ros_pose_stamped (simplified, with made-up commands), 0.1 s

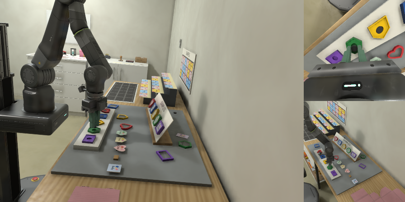R 388 -188 64, 1 0 -100, 50 87 1, 19. Base. Camera 597 -1148 487, 3 96 -29, 99 0 10
pose: {position: {x: 0.3876, y: -0.1877, z: 0.0644}, orientation: {x: 0.258, y: 0.966, z: 0.003, w: 0.002}}
gripper: {position: 0.0189}
base: {forward: 0.0000, left: 0.0000, turn_left: 0.000}

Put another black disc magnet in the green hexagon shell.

pose: {position: {x: 0.3868, y: -0.1882, z: 0.0599}, orientation: {x: 0.258, y: 0.966, z: 0.003, w: 0.002}}
gripper: {position: 0.0149}
base: {forward: 0.0000, left: -0.0002, turn_left: 0.000}
